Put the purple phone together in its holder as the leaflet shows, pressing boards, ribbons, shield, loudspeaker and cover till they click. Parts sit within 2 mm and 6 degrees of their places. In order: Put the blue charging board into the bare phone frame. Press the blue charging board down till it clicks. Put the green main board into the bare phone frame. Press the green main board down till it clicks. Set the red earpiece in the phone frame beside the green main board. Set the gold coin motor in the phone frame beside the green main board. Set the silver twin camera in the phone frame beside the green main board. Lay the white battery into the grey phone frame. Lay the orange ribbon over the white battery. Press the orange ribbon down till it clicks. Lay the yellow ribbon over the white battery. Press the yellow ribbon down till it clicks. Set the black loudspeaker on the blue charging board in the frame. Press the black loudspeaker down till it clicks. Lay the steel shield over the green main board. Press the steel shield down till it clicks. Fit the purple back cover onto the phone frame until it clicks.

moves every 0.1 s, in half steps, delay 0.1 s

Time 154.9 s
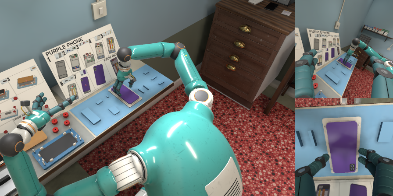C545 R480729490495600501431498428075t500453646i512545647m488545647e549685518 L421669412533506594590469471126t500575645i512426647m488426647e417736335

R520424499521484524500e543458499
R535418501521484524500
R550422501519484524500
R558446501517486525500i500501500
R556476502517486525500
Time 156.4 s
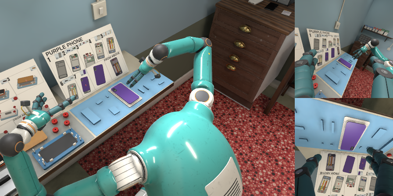C545 R496708491455586524450498413111t500435646i512564647m488563647e580677519 L421669412533506594590469471126t500575645i512426647m488426647e417736335

hold
hold
hold
hold
hold
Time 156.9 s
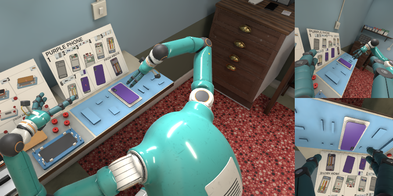C545 R496708491455586524450498413111t500435646i512564647m488563647e580677519 L421669412533506594590469471126t500575645i512426647m488426647e417736335

done
